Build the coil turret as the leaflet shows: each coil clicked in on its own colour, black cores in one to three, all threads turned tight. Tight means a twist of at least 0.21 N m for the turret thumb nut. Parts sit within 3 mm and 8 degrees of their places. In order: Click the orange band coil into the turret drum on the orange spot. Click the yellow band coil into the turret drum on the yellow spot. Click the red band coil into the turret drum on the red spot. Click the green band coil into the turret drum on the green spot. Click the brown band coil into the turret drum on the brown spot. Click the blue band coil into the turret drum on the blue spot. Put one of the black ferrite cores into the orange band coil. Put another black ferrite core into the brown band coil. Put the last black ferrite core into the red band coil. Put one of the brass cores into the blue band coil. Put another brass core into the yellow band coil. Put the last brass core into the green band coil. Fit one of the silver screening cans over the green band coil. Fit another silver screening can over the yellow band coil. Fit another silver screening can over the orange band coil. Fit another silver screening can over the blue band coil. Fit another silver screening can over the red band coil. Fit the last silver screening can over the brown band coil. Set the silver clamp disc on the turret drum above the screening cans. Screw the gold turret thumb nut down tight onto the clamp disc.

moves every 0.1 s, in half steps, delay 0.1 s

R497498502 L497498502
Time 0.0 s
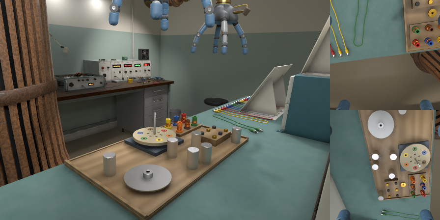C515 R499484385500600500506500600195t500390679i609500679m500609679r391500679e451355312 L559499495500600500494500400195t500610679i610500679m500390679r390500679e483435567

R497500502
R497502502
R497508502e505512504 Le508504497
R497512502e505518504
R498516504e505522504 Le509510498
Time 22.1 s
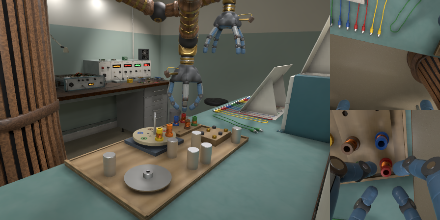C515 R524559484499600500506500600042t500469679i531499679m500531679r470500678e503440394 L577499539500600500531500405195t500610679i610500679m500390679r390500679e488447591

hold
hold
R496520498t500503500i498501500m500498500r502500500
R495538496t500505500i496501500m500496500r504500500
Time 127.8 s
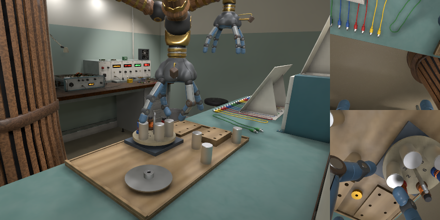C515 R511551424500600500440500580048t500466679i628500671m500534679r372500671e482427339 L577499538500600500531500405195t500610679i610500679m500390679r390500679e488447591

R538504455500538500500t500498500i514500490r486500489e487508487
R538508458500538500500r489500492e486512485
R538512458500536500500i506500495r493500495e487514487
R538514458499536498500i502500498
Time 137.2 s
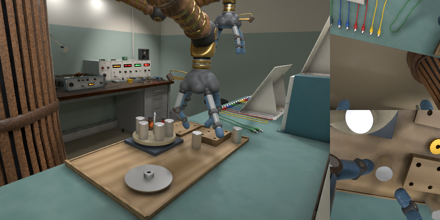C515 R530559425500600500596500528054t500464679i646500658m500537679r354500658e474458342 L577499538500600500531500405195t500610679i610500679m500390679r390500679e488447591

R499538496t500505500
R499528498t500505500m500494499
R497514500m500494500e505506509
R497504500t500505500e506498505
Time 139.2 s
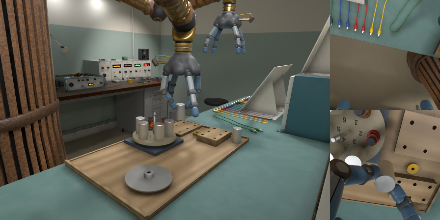C515 R514546441501600499596500528027t500476678i624500673m500523678r374500673e478455346 L577499538500600500531500405195t500610679i610500679m500390679r390500679e488447591

R436480499i493500503r501500500e489502486
R458496495i495500502r500500499e490504490
R476508496
Rr504500502
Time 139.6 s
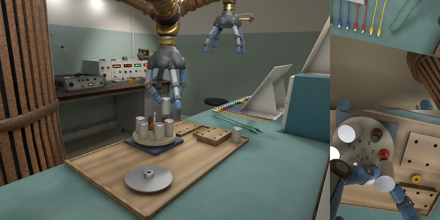C515 R503543442501600500596500528027t500476678i616500676m500523678r374500672e476455343 L577499538500600500531500405195t500610679i610500679m500390679r390500679e488447591

R496502498r507500504
hold
hold
R496508498
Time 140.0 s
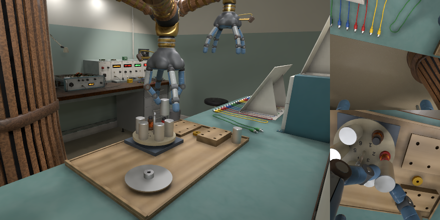C515 R502543442500600500596500528027t500476678i616500677m500523678r380500675e475456342 L577499538500600500531500405195t500610679i610500679m500390679r390500679e488447591

R496518498
R497532500
R499542498
R497544500
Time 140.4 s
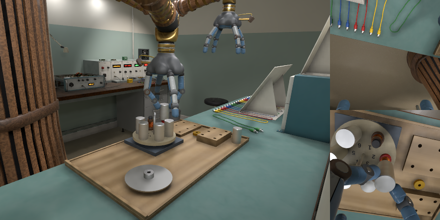C515 R502549442500600500596500528027t500476678i616500677m500523678r380500676e475458343 L577499538500600500531500405195t500610679i610500679m500390679r390500679e488447591

R496542498e499514508
R497530500e501510507
R499520498
R499512498
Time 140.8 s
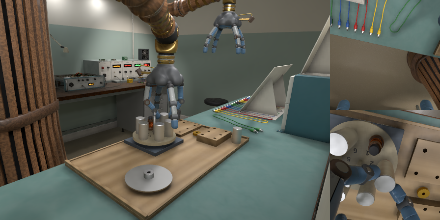C515 R502557442500600499596501528027t500476678i616500677m500523678r380500676e474462344 L577499538500600500531500405195t500610679i610500679m500390679r390500679e488447591

R499506498
R497502500
hold
hold
Rt500505498m500492496r501500500
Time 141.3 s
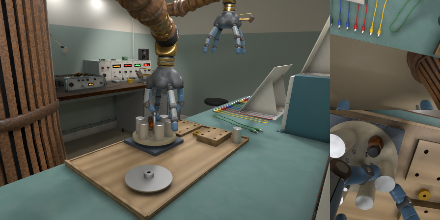C515 R502559442500600500596500528027t500476678i616500677m500523678r380500676e473463345 L577499538500600500531500405195t500610679i610500679m500390679r390500679e488447591

R497496500t500502499m500497499
R497492500t500499500m500501500r499500500
R499488498t500499500r499500500
R502478499t500498500m500502500
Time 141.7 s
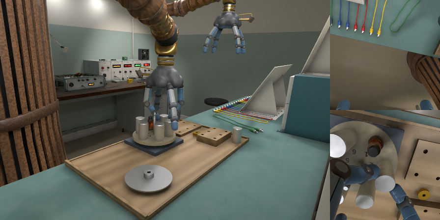C515 R502558442500600500596500528030t500475678i616500677m500524679r380500676e473463345 L577499538500600500531500405195t500610679i610500679m500390679r390500679e488447591

R507466502t500498500m500502500
R523456510t500494500i507500497m500507500r494500497
R545454516t500490500i518500490m500511500r486500491e532472521
R568464518i520500489r481500487e537472532
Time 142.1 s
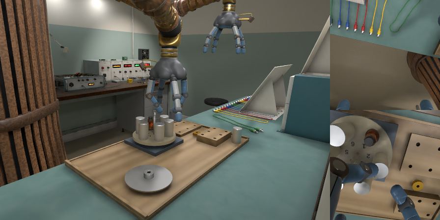C515 R506550443500600500596500528038t500471679i619500675m500528679r377500675e475460345 L577499538500600500531500405195t500610679i610500679m500390679r390500679e488447591

R584478520i520500487r483500488e536482540
R594490516i515500490r487500490e534488544
R596500509i510500492r492500493e532490544
R594506500i506500495r495500496e528494542
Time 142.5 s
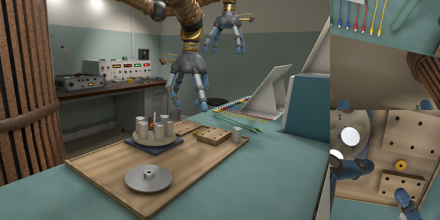C515 R525546447499600499596501528053t500464679i641500661m500536679r358500661e483455353 L577499538500600500531500405195t500610679i610500679m500390679r390500679e488447591

R592510494e524496540
R593514489e522498541
R592518481e520500542
R590522475e518504542
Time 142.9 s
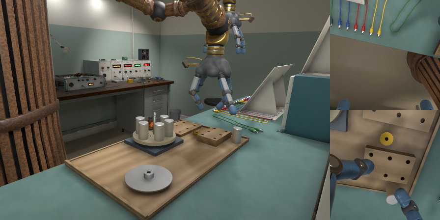C515 R547549446499600500596501528053t500464679i645500658m500536679r354500658e489454362 L577499538500600500531500405195t500610679i610500679m500390679r390500679e488447592

R586526471e516504543
R572530469
R558528470
R534524479
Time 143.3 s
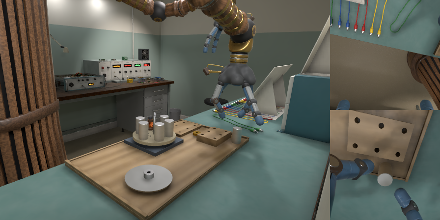C515 R565555441498600500596502528053t500464679i645500658m500536679r354500658e492454370 L577499538500600500531500405195t500610679i610500679m500390679r390500679e488447592

R515520486
hold
hold
hold
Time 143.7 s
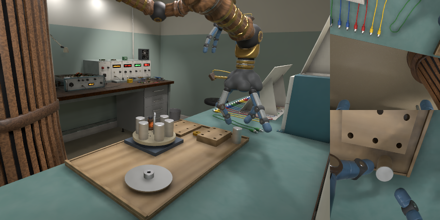C515 R568559439499600500596501528053t500464679i645500658m500536679r354500658e492457374 L577499538500600500531500405195t500610679i610500679m500390679r390500679e488447592

R498500497
hold
R499500496
hold
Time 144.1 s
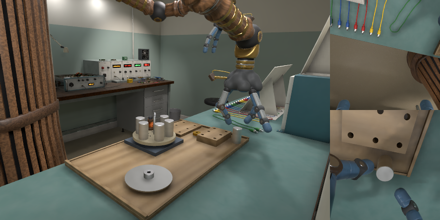C515 R568559439500600500596500528053t500464679i645500658m500536679r354500658e492457373 L577499538500600500531500405195t500610679i610500679m500390679r390500679e488447592

hold
hold
R496516498t500504500m500495500
R499532498
R499536498t500504500m500495500
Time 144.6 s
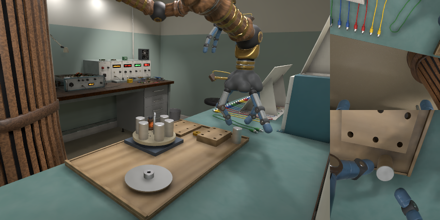C515 R569560438500600500596500528052t500464679i645500658m500536679r354500658e492457374 L577499538500600500531500405195t500610679i610500679m500390679r390500679e488447592

R496528498t500504500m500495500
R496514498t500504500m500495500e502504516
Rt500504500m500495500
R497498500t500504501m500494500
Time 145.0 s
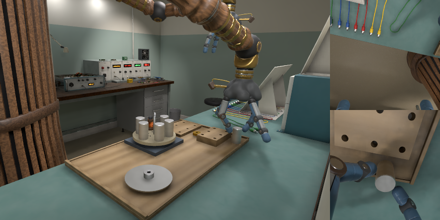C515 R569567438500600500596501528040t500470679i645500658m500530679r354500658e492460376 L577499538500600500531500405195t500610679i610500679m500390679r390500679e488447592

Rt500504501m500494500
Rt500505500m500494500
Rt500506500m500494500
R498498497t500503498m500497498
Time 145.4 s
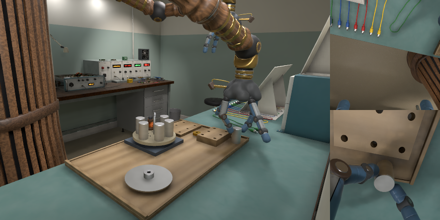C515 R569567438500600500596500528030t500474680i645500658m500524680r354500658e492460376 L577499538500600500531500405195t500610679i610500679m500390679r390500679e488447592

Rt500505497i497500502m500492495r502500501
Rt500508495i492500506m500488493r506500505
R496496498m500487493r509500508
Ri492500506m500488494r508500506
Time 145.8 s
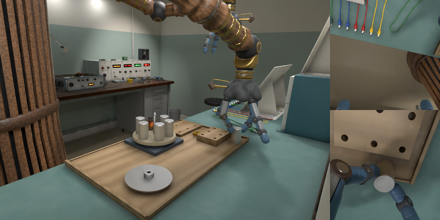C515 R569567438500600500596500528027t500476679i641500662m500523679r361500663e492460376 L577499538500600500531500405195t500610679i610500679m500390679r390500679e488447592

Rt500508496i492500506r506500505
Ri492500505r505500504
Ri492500505r507500504
R498494497i492500505r505500503
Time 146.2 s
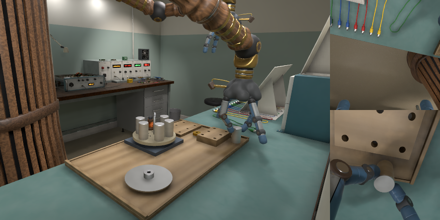C515 R569567438500600500596500528027t500476679i631500668m500522679r368500669e492460376 L577499538500600500531500405195t500610679i610500679m500390679r390500679e488447592

R498486497i492500504r502500501
R494474499500498500500i493500504
R490462500500496500500i493500504
R474450500500490500500
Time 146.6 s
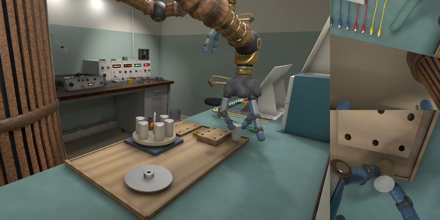C515 R568563438500600500596500529027t500476679i623500673m500522679r377500674e492459375 L577499538500600500531500405195t500610679i610500679m500390679r390500679e488447592

R450440501500480500500i495500503e495474458
R431442503500472500500i495500502e492470451
R421452503501466502500e489476453
R417464504501464502500e488482459
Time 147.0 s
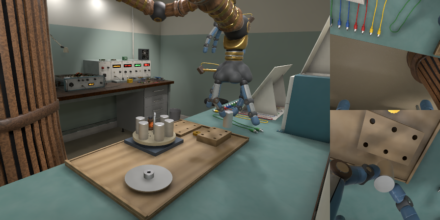C515 R557551439501600499589499545027t500476679i617500676m500522679r376500674e490453364 L577499538500600500531500405195t500610679i610500679m500390679r390500679e488447592

R417470504500464503500e487486464
R417476504500464503500e488490471
R418480506500464503500e489486473
R417482507500464503500
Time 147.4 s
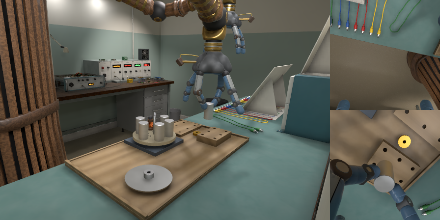C515 R541545440501600500576499565027t500476679i615500677m500522679r376500674e486449354 L577499538500600500531500405195t500610679i610500679m500390679r390500679e488447592

R415484505500464503500
R417486504501466502500
R417490504501466502500e492488483
R417490504500464503500
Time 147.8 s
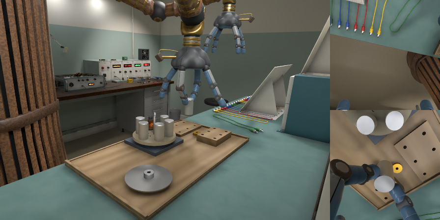C515 R521542442501600500553499585027t500476679i615500677m500522679r376500674e483447348 L577499538500600500531500405195t500610679i610500679m500390679r390500679e488447591

R418492506500464503500
R418494506500464503500
R418496506498464501500e501490494
R422500505500468500500e502492499
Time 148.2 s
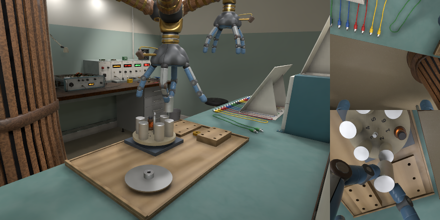C515 R504540443501600500528500596027t500476679i615500677m500522679r376500674e482444344 L577499538500600500531500405195t500610679i610500679m500390679r390500679e488447591

R430506504501472502500e500498500
R446510502500478503500
R466512501498486501500
R482510499500492500500
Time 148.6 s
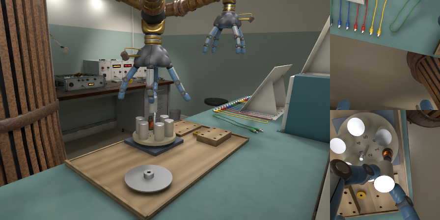C515 R490542444501600500508500600027t500476679i615500677m500522679r376500674e482443344 L577499538500600500531500405195t500610679i610500679m500390679r390500679e488447591

R492504499
R497500500501500502500
hold
hold
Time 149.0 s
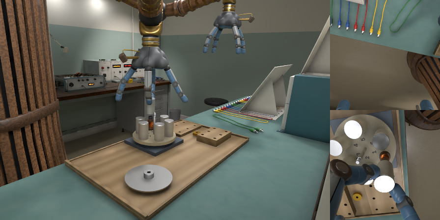C515 R489543444500600500506500600027t500476679i615500677m500522679r376500674e482444344 L577499538500600500531500405195t500610679i610500679m500390679r390500679e488447591

hold
hold
R497500500
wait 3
R499508498
R499520498
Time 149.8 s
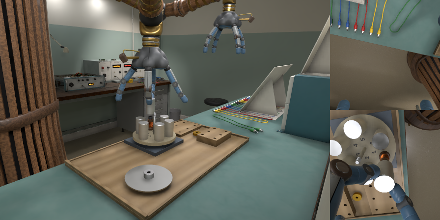C515 R489543444500600500506500600027t500476679i615500677m500522679r376500674e482444344 L577499538500600500531500405195t500610679i610500679m500390679r390500679e488447591

R496532498
R499542498
R499544498
R497542500
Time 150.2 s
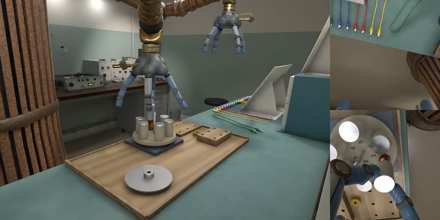C515 R489550444500600500506500600027t500476679i615500677m500522679r376500674e481448345 L577499538500600500531500405195t500610679i610500679m500390679r390500679e488447591

R499530498
R496520498
R496512498
R497508500
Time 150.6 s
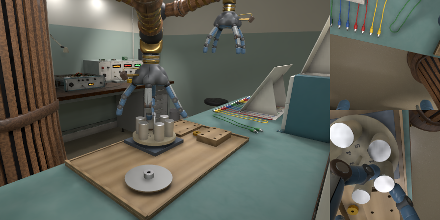C515 R489558444500600500506500600027t500476679i615500677m500522679r376500674e480453346 L577499538500600500531500405195t500610679i610500679m500390679r390500679e488447591

hold
hold
hold
R499498498t500504498m500494497r497500498
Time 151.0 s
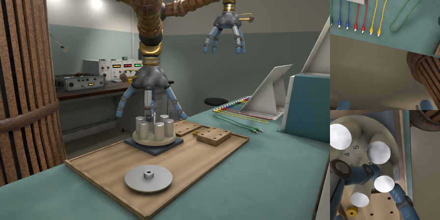C515 R489559444500600500506500600027t500476679i615500677m500522679r376500674e480453346 L577499538500600500531500405195t500610679i610500679m500390679r390500679e488447591

R499496498t500501500m500499500r499500500e506492505
R499492498t500499500m500501500
R496486498t500498500m500502500
R494476495500498500500t500498499m500502499
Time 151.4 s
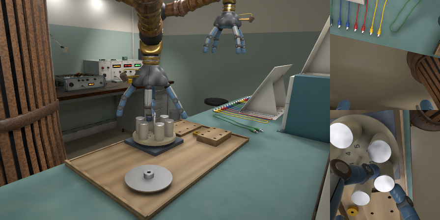C515 R489558444500600500506500600030t500475679i615500677m500524679r376500674e480452346 L577499538500600500531500405195t500610679i610500679m500390679r390500679e488447591

R493466488500496500500t500497499i502500499m500503499
R487460467500490500500t500493500i516500492m500508500r489500493
R480460445500482500500t500494500i521500489r484500489
R477472422500472500500i517500490r485500489
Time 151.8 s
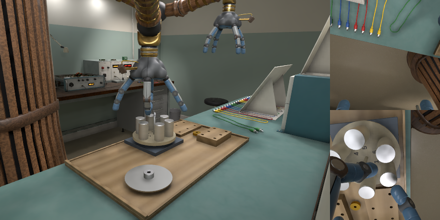C515 R487550439500600500500500600040t500469679i623500673m500529678r371500671e479447342 L577499538500600500531500405195t500610679i610500679m500390679r390500679e488447591

R477488406500466500500t500499500i516500488r490500492e460436432
R481502398500466500500i512500491r491500493e456434438
R488510397498466501500i509500493r492500493e454438442
R495516400498466501500i505500496r495500496
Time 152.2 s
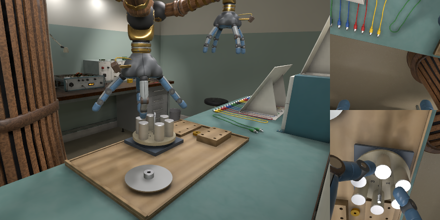C515 R484548421501600500479500598046t500467679i641500661m500533679r360500663e470434328 L577499538500600500531500405195t500610679i610500679m500390679r390500679e488447591

R502522402500466500500r497500497
R509524401500464500500i504500497
R512526402498464501500r499500499e456474466
R519530404498466501500i503500497r496500496e446500463
